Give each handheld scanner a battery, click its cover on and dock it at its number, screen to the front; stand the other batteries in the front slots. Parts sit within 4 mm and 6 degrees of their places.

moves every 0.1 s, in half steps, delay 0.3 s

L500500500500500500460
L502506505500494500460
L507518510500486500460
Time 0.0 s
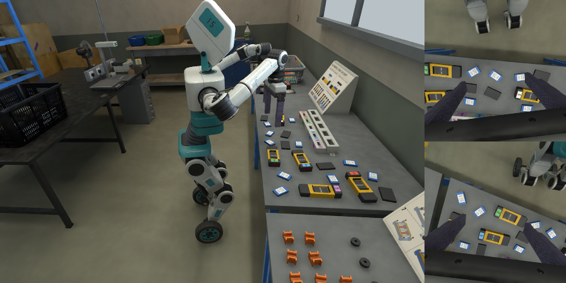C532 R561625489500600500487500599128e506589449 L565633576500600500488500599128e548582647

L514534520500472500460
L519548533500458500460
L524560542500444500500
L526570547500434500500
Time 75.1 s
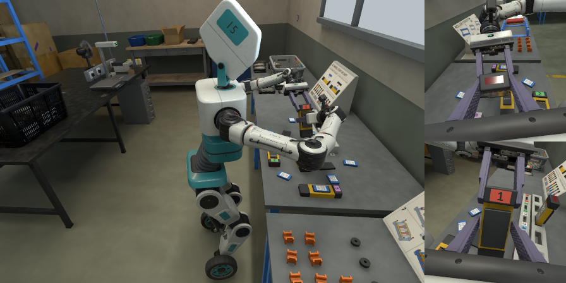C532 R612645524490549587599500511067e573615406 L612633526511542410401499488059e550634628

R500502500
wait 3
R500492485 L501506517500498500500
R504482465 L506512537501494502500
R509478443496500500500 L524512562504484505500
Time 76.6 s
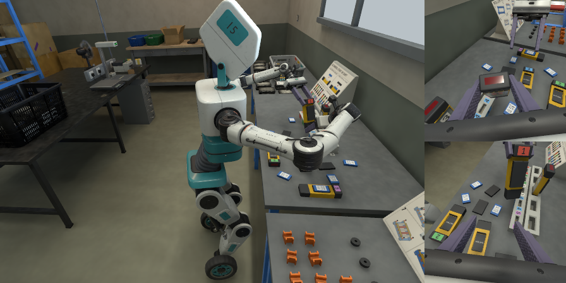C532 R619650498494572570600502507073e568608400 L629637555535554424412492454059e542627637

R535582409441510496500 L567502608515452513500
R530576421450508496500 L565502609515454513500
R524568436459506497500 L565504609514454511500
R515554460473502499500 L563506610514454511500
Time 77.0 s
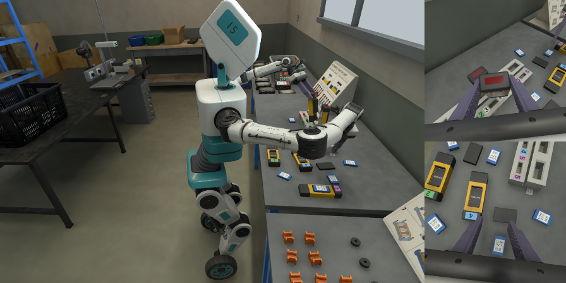C532 R627669478498595532600503500056e572603406 L644638579552566446434490425059e543620637

R507538481487502500500 L562506608512456512500
R502520495 L555510596511462510500
R501506497499500498500 L545520580510468508500
R500500500 L530526552509478505500
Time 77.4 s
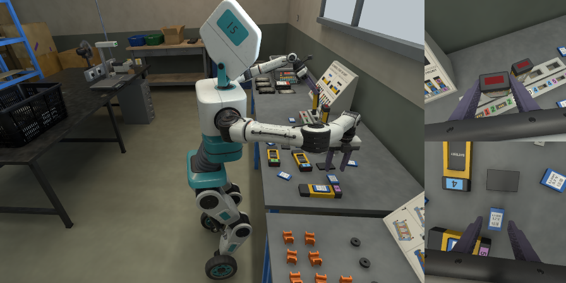C532 R632683464500600502600501495056e577604412 L659639603559576473464494407059e549614632

L515528524505490502500
L505520506
hold
L499496498500500500500
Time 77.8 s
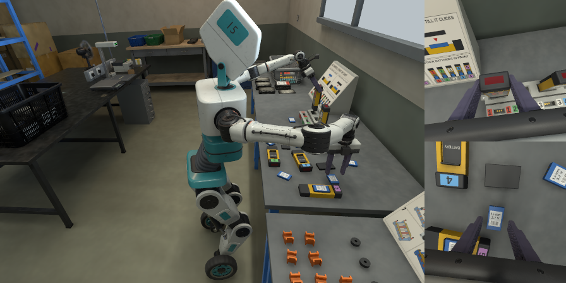C532 R632686463500600500600500494056e577605412 L669643620557582492488499401059e558609623

L499496498
L499500498
L498514496
L497530497
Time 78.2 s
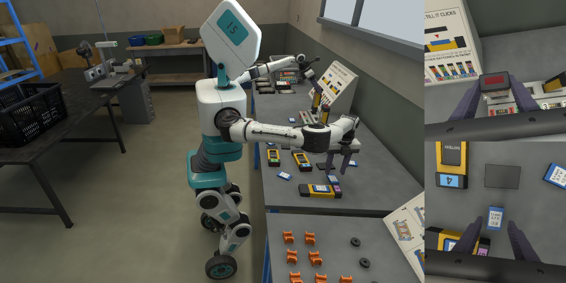C532 R632686463500600500600500494056e577605412 L669646621557582494489500401059e558610623

L497542497
L497546499
L499544498
L499534498500500500500
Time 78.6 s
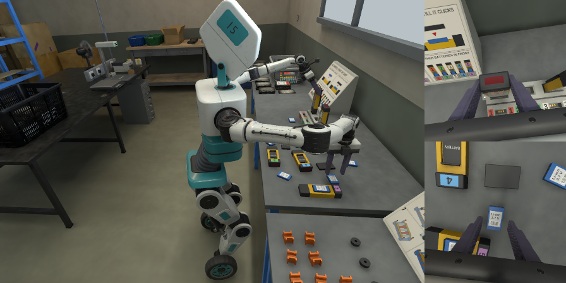C532 R632686463500600500600500494056e577605412 L669649621557582494489500401059e558612624

L499518498
hold
L500508500
hold
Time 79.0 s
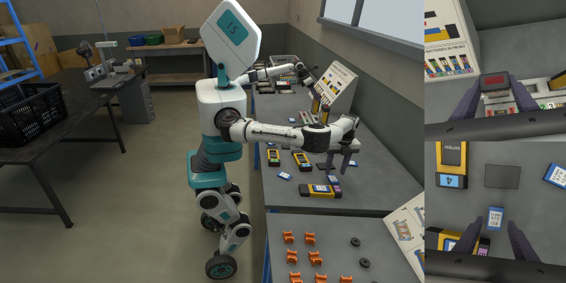C532 R632686463500600500600500494056e577605412 L669658621557582494489500401059e556616625

L500502500500500500500
hold
hold
hold
R500518500 L500504500500500500522
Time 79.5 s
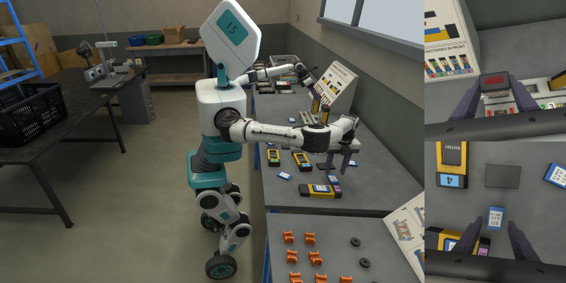C532 R632686463500600500600500494056e577605412 L669658621558582494489501401059e556617625

R500534500 L500508500
R500542500 L500508500499500503500
R501536502500500500460
R500524500500500500460
